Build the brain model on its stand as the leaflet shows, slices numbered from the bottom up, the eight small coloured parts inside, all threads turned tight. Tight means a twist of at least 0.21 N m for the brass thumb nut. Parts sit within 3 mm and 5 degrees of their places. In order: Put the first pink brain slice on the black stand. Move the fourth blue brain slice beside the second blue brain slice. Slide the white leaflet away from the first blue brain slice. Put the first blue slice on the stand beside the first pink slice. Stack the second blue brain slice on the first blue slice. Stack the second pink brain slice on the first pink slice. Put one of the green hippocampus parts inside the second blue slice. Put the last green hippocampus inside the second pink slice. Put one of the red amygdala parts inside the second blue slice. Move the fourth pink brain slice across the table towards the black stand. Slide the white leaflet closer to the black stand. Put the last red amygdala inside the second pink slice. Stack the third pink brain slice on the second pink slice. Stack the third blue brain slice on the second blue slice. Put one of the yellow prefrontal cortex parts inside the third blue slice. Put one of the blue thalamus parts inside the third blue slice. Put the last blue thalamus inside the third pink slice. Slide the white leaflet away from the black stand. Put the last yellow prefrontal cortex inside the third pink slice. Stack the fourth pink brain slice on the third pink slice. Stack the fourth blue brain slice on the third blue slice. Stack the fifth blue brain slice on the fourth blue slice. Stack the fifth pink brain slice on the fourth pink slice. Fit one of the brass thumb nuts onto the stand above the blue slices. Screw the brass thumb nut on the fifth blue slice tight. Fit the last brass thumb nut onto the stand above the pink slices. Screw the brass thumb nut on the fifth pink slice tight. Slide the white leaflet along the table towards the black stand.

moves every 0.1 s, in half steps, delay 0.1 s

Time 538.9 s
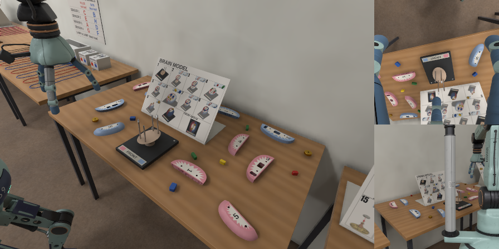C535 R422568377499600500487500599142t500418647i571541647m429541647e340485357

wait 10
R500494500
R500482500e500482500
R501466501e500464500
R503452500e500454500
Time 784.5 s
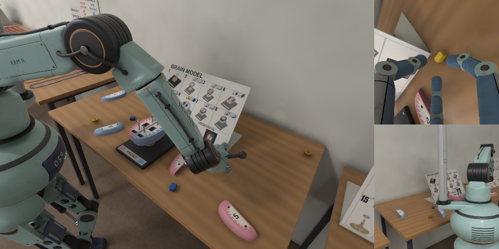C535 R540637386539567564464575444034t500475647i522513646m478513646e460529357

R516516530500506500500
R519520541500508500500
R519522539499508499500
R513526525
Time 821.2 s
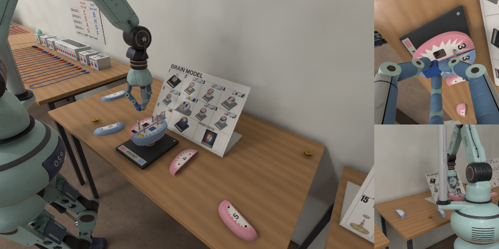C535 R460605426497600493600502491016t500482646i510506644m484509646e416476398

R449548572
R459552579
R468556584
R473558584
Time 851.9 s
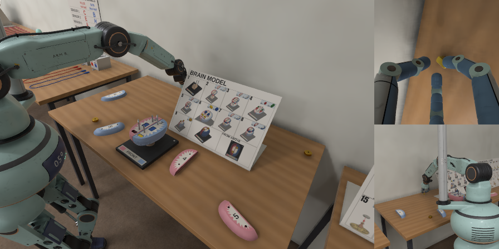C535 R525641514550580533433560457022t500481646i517509647m484510647e440552438

R504528504
R500516500
hold
hold
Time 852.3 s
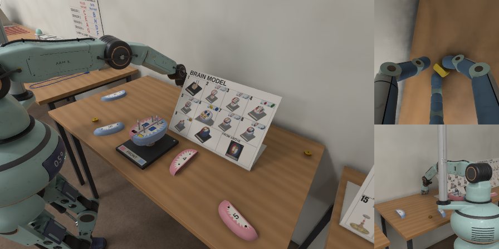C535 R526646515551580533433560457022t500481646i517509647m484509647e439557438

Ri496499500m503498500
hold
Ri496498500
Ri497498500m503498500
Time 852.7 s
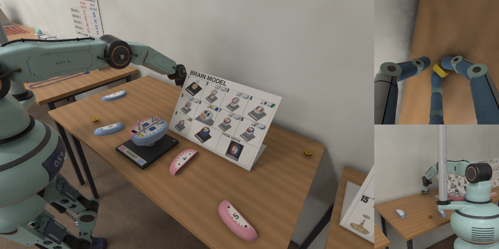C535 R526646515551580533433561457018t500481646i514508647m486508647e439557438

Rm503499500
Ri496498499m504499500
Ri495498497m505499499
Ri494498497m506499498
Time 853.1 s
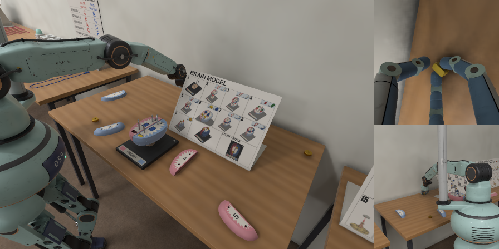C535 R526646515551580533433561457016t500481646i513507647m487507648e439557438

Ri494499497m507499497
Ri494500497
Ri493501497m507500497
hold
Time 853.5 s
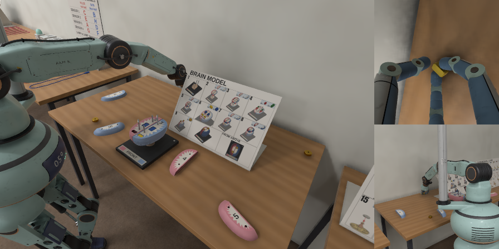C535 R526646515551580533433561457015t500481646i512506646m487507647e439557438

R500498500
R500482500
R499460499
R488440495
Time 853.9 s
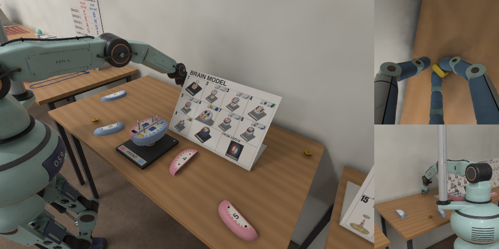C535 R526643515551579533433561457016t500481646i512507646m487507647e439555438

R470434489
R444456479
R425494470
R436534475
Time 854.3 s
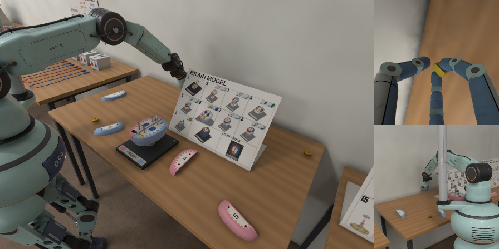C535 R517632511551579533433561457016t500481646i512507646m487507647e438536437

R464558486
R485560492
R496546496
R499524499
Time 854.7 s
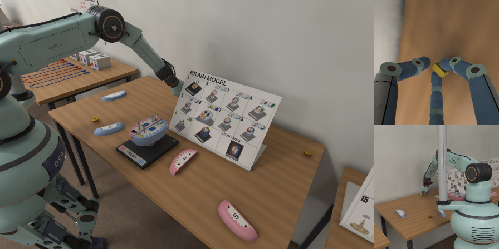C535 R510644508551579533433561457016t500481646i512507646m487507647e436536439

R500508500
hold
hold
R500502500
R500504500
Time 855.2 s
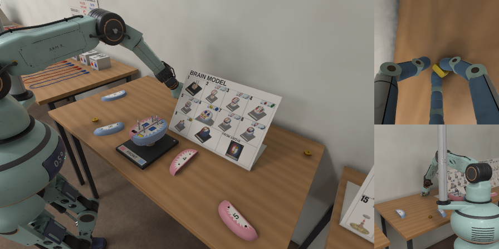C535 R510645508551579533433561457016t500481646i512507646m487507647e436537439

R500506500
R500506500
R500506500
R500508500
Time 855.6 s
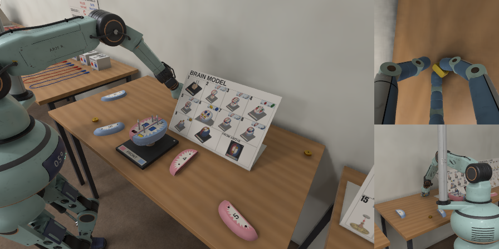C535 R510646509551579533433561457016t500481646i512507646m487507647e436537439

R500500500
hold
Rm505500498
hold
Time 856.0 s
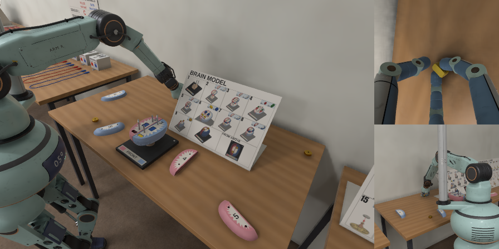C535 R510646509551579533433561457015t500481646i512507646m487507647e436537439

hold
Ri495500498
Ri497500499m503500499
Ri499500500m501500500
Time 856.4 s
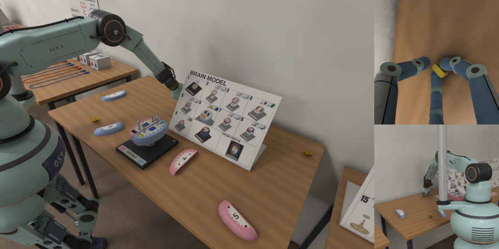C535 R510646508551579533433561457016t500481646i512507646m487507647e436537439

Rt500498500i502501500m498501500
Rt500495500i503502500m496502500
R500498500t500498500i503502500
hold
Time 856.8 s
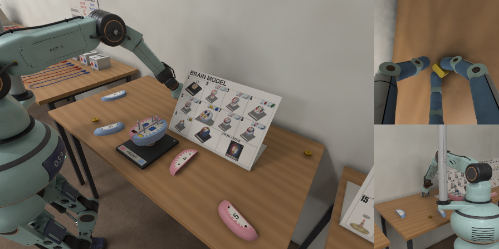C535 R510646508551579533433561457021t500478646i514508646m485508647e436537439

R500494500i504502500m496503500
R500480500m497502500
R500466500m498502500
R500458500
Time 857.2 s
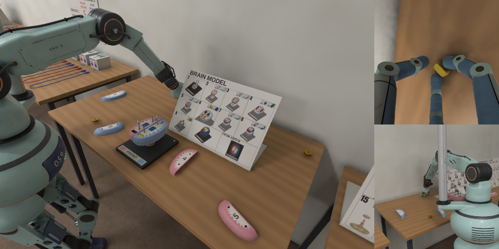C535 R510644508551579533433561457026t500478646i517510646m481510647e436536439

R500464500
R500480500
hold
hold
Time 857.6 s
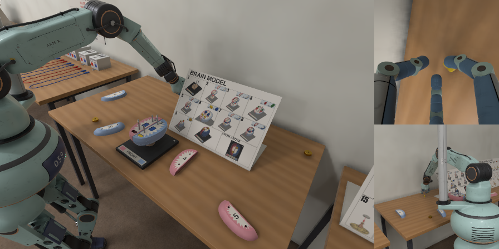C535 R510637509551579533433561457027t500478646i519511646m481511647e435530438

hold
R500488500t500499500i501501500
R500478500
R500484500
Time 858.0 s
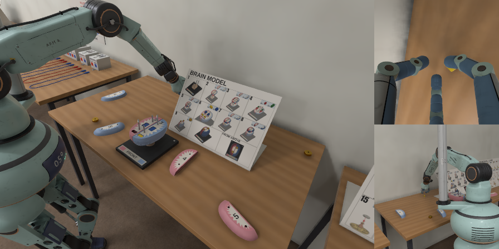C535 R510635509551579533433561457028t500478646i519511646m481511647e435530438

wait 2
R500500500
hold
B500504500
B501510500
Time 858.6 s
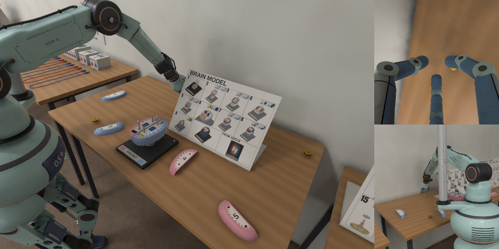C535 R510634509551579533433561457029t500477646i519511646m481511647e435528438

B502517500
B502523500
B503528500
B503531500
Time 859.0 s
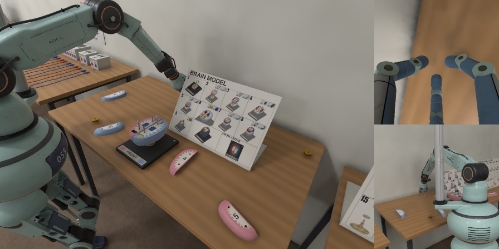C535 R510634517551579533433561457029t500477646i519511646m481511647e435528447

B503533500
B503534500
B503532500
B503529500
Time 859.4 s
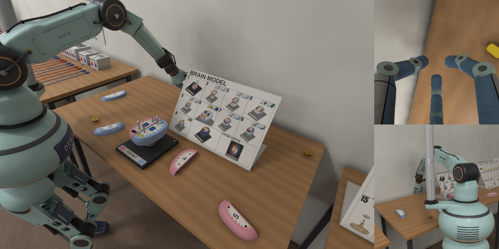C535 R509634529551579533433561457029t500477646i519511646m481511647e434528458

B502525500
B502520500
B501513500
B501506500
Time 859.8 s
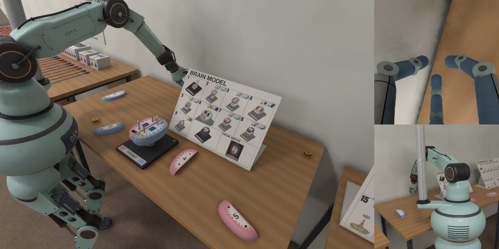C535 R509634541551580533433561457029t500477646i519511646m481511647e434528469

hold
hold
hold
hold
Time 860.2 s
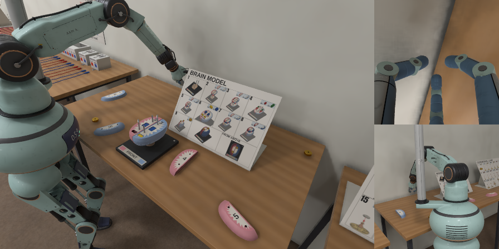C535 R509634542551579533433561457029t500477646i519511646m481511647e434528471

R500498494505510507500
R501496484511522515500
R502494477518536522500
R501494474523550528500
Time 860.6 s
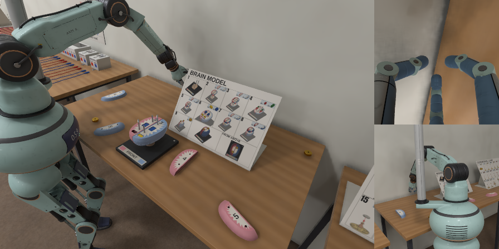C535 R509634541549581532427558465029t500477646i519512646m481511647e434527470

R501494474525560535500
R501494472525568538500
R500494470525572538500
R501494472523574534500
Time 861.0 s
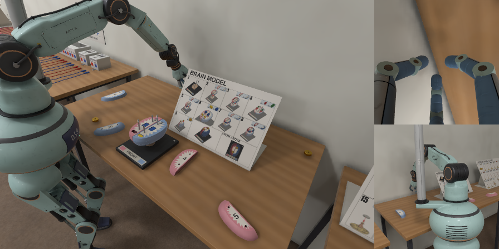C535 R509633535542587527409540511029t500477646i519512646m481511647e436525467

R503492473520576534500
R503494473520576534500
R501494472517576532500
R501494472513576530500
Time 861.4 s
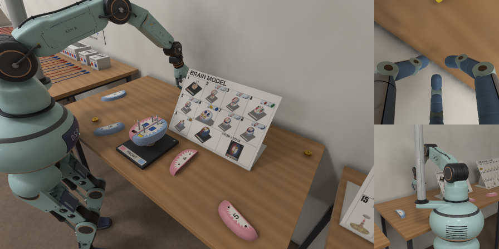C535 R509631528532593521425511565029t500477646i519512646m481511647e437524465

R503494473512578529500
R503496470510580528500
R503498470509580526500
R503498473507582525500
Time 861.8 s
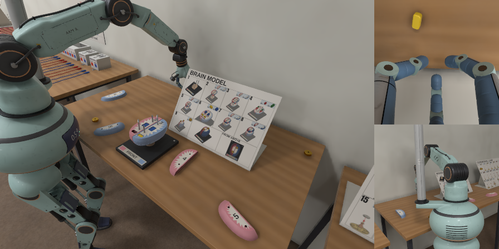C535 R509630521520597513482491598029t500477646i519512646m481511647e440527463

R503498473504582522500
R501498472503582521500
R503502470498582520500
R503504470497578519500
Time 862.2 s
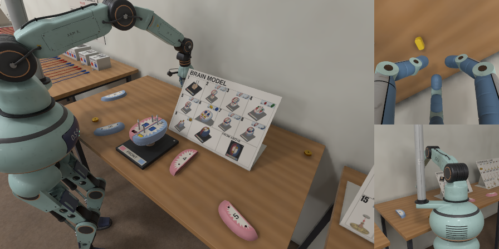C535 R509630516511599507536490593029t500477646i519512646m481511647e442529461

R501508474495568514500
R502512477495556512500
R502520483496538507500
R501522487499522504500
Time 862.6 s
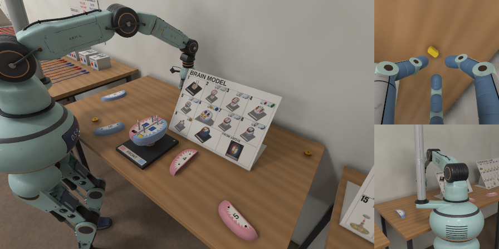C535 R509632509500600500580500560029t500477646i519512646m481511647e445537460

R500516494499510501500
R500506497
R500502500500500500500
R500500500
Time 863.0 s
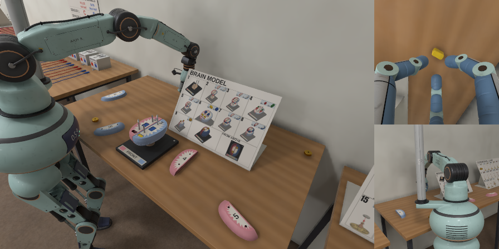C535 R509634508499600499584501554029t500477646i519512646m481511647e446538460

R500504500
R501524501500502500500
R500548503500506500500
R500554503
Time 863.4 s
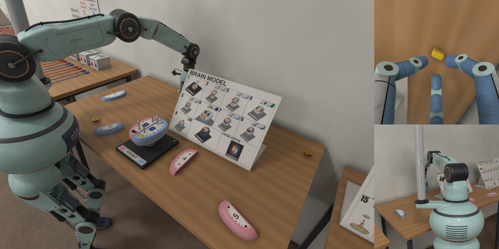C535 R509636508499600500584501553029t500477646i519512646m481511647e446540460

R501542501
R500524500
R500508500
hold
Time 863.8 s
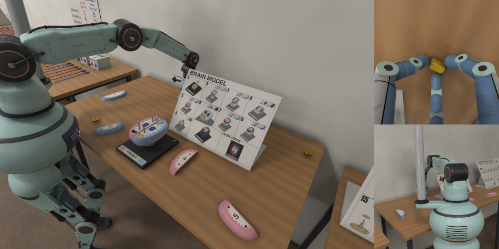C535 R509646509499600499586501552029t500477646i519512646m481511647e447547461

hold
Rt500505500i497498500m503498500
hold
hold
Ri497498500m503499500
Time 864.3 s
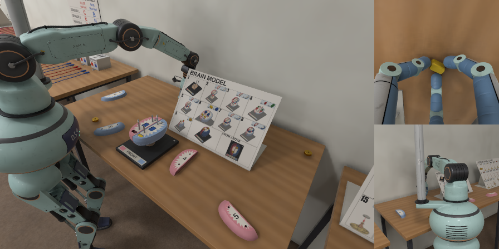C535 R509646509499600500586501552022t500482646i517510647m483510647e447547461

Ri497498500m503499500
Rm503499500
Ri497498500m503498500
Ri497498500m504498500
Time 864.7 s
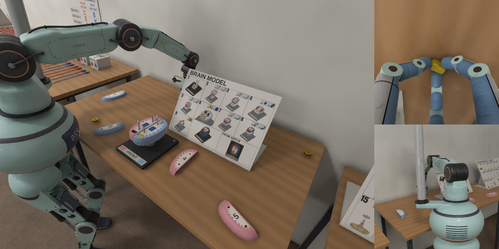C535 R509646509499600500586501552017t500482646i514508647m486508647e447547461

Ri497498500m504498499
Ri497498500m504498499
Rt500501500i496499500m505498499
hold
R500498500t500502500i495500499m505498498
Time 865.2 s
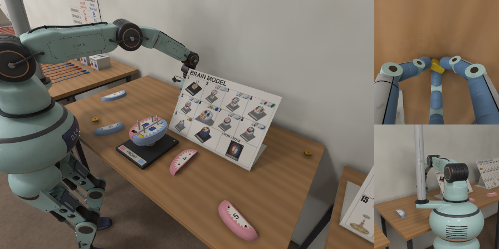C535 R509646509499600500586501552015t500482647i513507648m487507648e447547461

R500480500t500503500i493499498m507497497
R497458497i492499497
R481442485500494500500
R460436470500484500500
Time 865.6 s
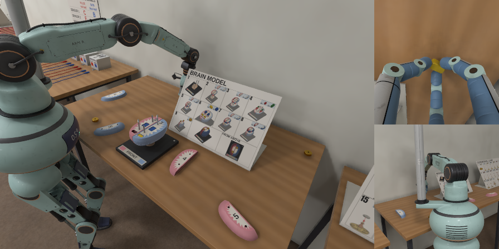C535 R509640508499600500585501552014t500483647i513507648m488507648e446543461

R439438451500472500500
R428450436499460501500
R427458429499454501500
R428462425499452501500
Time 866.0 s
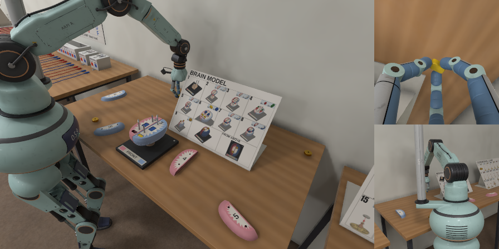C535 R494627495500600500567500574014t500483647i512507648m488507648e439511453

R430466422499450501500
R436468421499448501500
R439468418497446503500
R443468417497446503500
